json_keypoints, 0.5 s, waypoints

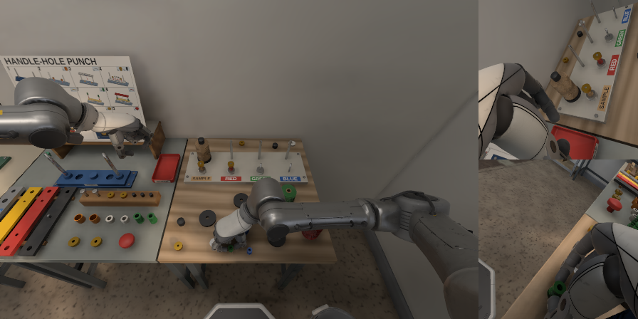R 341 27 7, -14 -2 -99, -17 99 0, 8, tips 17 33 122, 19 68 124, 7 47 80, -11 44 71. L 549 299 223, 0 0 -100, -70 71 0, 12, tips 16 -31 122, 18 -71 123, 7 -47 80, -11 -43 71. Base. Head 0 48. Camera 134 2 649, 67 0 -74, 0 -100 0
{"right": {"points": [357.8, 29.7, 126.1, 343.7, 13.4, 7.3, 339.0, 40.6, 7.3], "thumb": [16.9, 33.4, 121.9], "index": [18.7, 67.5, 124.0], "middle": [6.7, 47.0, 80.3], "ring": [-10.7, 43.5, 71.4]}, "left": {"points": [548.6, 299.6, 343.2, 537.2, 310.5, 223.1, 559.9, 287.6, 223.2], "thumb": [16.4, -30.8, 122.0], "index": [17.9, -71.4, 123.3], "middle": [7.0, -47.1, 80.4], "ring": [-10.8, -43.3, 71.3]}, "base": [0.0, 0.0, 0.000], "head": [-0.002, 0.837]}

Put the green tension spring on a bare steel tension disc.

{"right": {"points": [357.8, 29.6, 126.2, 343.1, 17.1, 7.3, 339.7, 36.8, 7.3], "thumb": [17.1, 40.1, 120.5], "index": [19.0, 59.5, 121.9], "middle": [6.7, 47.0, 76.4], "ring": [-10.7, 43.5, 68.4]}, "left": {"points": [548.6, 299.5, 343.3, 537.1, 310.6, 223.2, 560.0, 287.5, 223.3], "thumb": [16.3, -30.8, 122.0], "index": [17.8, -71.2, 123.3], "middle": [6.2, -47.2, 80.3], "ring": [-10.8, -43.3, 70.7]}, "base": [0.2, 0.0, 0.000]}
